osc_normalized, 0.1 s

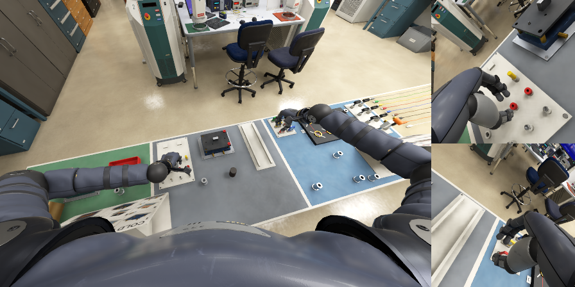R 576 -337 152, 0 0 -100, 97 24 0, 25, tips 15 27 125, 24 67 126, 6 66 125, -10 40 66, -22 39 60. L 400 189 54, 0 0 -100, -100 1 0, 21, tips 15 -29 125, 24 -65 125, 6 -65 125, -10 -40 66, -22 -39 59. Base. Head 0 59. Camera 118 0 735, 52 0 -85, -1 -100 0

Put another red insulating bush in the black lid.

[0.000, 0.000, 0.000, 0.000, 0.000, 0.000, 0.48, 0.000, 0.000, 0.000, 0.000, 0.000, 0.000, 0.000, 0.000, 0.000, 0.000, 0.000, 0.000, 0.000, 0.000, 0.000, -0.001, 0.000, -0.037, 0.000, 0.000, 0.000, 0.56, 0.000, 0.000, 0.000, 0.000, 0.000, 0.000, 0.000, 0.000, 0.000, 0.000, 0.000, 0.000, 0.000, 0.000, 0.000, 0.000, 0.000, 0.000, 0.000, 0.000]
